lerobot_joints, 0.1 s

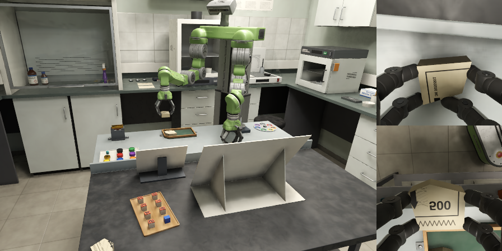R joints -20 -2 78 35 125 142 -8, 520 -42 99, 0 0 -100, -89 46 0, 55, tips 18 -37 146, 18 34 146, -18 34 147, -18 -31 146. L joints 35 -4 74 32 135 127 -104, 462 467 39, 0 0 -100, 92 -40 0, 48, tips 18 35 146, 18 -29 146, -18 -25 145, -18 10 144. Torso joints 721. Base. Camera 1467 1231 637, -63 -69 -37, -75 67 2
{"right_j1.pos": -19.5, "right_j2.pos": -2.4, "right_j3.pos": 77.8, "right_j4.pos": 34.6, "right_j5.pos": 124.6, "right_j6.pos": 141.6, "right_j7.pos": -8.4, "right_grip.pos": 43, "right_thumb_x.pos": 18.4, "right_thumb_y.pos": -36.8, "right_thumb_z.pos": 146.2, "right_index_x.pos": 18.4, "right_index_y.pos": 33.8, "right_index_z.pos": 146.5, "right_middle_x.pos": -18.4, "right_middle_y.pos": 34.1, "right_middle_z.pos": 146.9, "right_ring_x.pos": -18.4, "right_ring_y.pos": -30.5, "right_ring_z.pos": 146.1, "left_j1.pos": 35.4, "left_j2.pos": -3.9, "left_j3.pos": 73.7, "left_j4.pos": 31.9, "left_j5.pos": 135.0, "left_j6.pos": 127.2, "left_j7.pos": -104.3, "left_grip.pos": 38, "left_thumb_x.pos": 18.5, "left_thumb_y.pos": 35.5, "left_thumb_z.pos": 146.4, "left_index_x.pos": 18.4, "left_index_y.pos": -28.5, "left_index_z.pos": 145.9, "left_middle_x.pos": -18.4, "left_middle_y.pos": -25.0, "left_middle_z.pos": 145.3, "left_ring_x.pos": -18.4, "left_ring_y.pos": 10.0, "left_ring_z.pos": 143.6, "t1.pos": 721.5, "forward.pos": 0.0, "left.pos": 0.0, "turn_left.pos": 0.0}

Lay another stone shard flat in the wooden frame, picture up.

{"right_j1.pos": -19.6, "right_j2.pos": -2.4, "right_j3.pos": 77.8, "right_j4.pos": 34.5, "right_j5.pos": 124.6, "right_j6.pos": 141.7, "right_j7.pos": -8.4, "right_grip.pos": 32, "right_thumb_x.pos": 18.4, "right_thumb_y.pos": -23.2, "right_thumb_z.pos": 143.5, "right_index_x.pos": 18.4, "right_index_y.pos": 12.9, "right_index_z.pos": 141.6, "right_middle_x.pos": -18.4, "right_middle_y.pos": 14.9, "right_middle_z.pos": 143.2, "right_ring_x.pos": -18.4, "right_ring_y.pos": -10.7, "right_ring_z.pos": 140.2, "left_j1.pos": 34.7, "left_j2.pos": -4.7, "left_j3.pos": 74.7, "left_j4.pos": 32.2, "left_j5.pos": 134.5, "left_j6.pos": 128.2, "left_j7.pos": -104.1, "left_grip.pos": 26, "left_thumb_x.pos": 18.0, "left_thumb_y.pos": 19.2, "left_thumb_z.pos": 142.4, "left_index_x.pos": 18.4, "left_index_y.pos": -7.8, "left_index_z.pos": 140.0, "left_middle_x.pos": -18.4, "left_middle_y.pos": -15.5, "left_middle_z.pos": 142.9, "left_ring_x.pos": -18.4, "left_ring_y.pos": 8.0, "left_ring_z.pos": 143.5, "t1.pos": 721.6, "forward.pos": 0.0, "left.pos": 0.0, "turn_left.pos": 0.0}
